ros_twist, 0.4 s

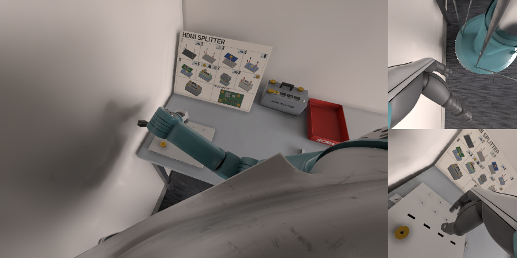R 430 -129 936, 0 0 -100, 66 -75 0, 21, tips 15 22 125, 15 72 126, 6 43 74. L -22 257 644, -71 0 -70, -70 3 71, 96, tips 15 12 123, 21 -106 124, 4 -106 125. Base. Head -26 57. Camera 94 -30 1480, 49 -23 -84, -43 -90 0

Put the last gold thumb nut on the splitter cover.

right_twist: {linear: {x: -0.004, y: 0.163, z: -0.012}, angular: {x: 0.01, y: 0.00, z: 0.12}}
right_gripper: {position: 0.021}
right_thumb: {thumb_x: 0.000, thumb_y: 0.000, thumb_z: 0.000}
right_index: {index_x: 0.000, index_y: 0.000, index_z: 0.000}
right_middle: {middle_x: 0.000, middle_y: 0.000, middle_z: 0.000}
left_twist: {linear: {x: 0.000, y: 0.000, z: 0.000}, angular: {x: 0.00, y: 0.00, z: 0.00}}
left_gripper: {position: 0.096}
left_thumb: {thumb_x: 0.000, thumb_y: 0.000, thumb_z: 0.000}
left_index: {index_x: 0.000, index_y: 0.000, index_z: 0.000}
left_middle: {middle_x: 0.000, middle_y: 0.000, middle_z: 0.000}
cmd_vel: {linear: {x: 0.000, y: 0.000}, angular: {z: 0.000}}
head: {pan: 0.00, tilt: 0.00}
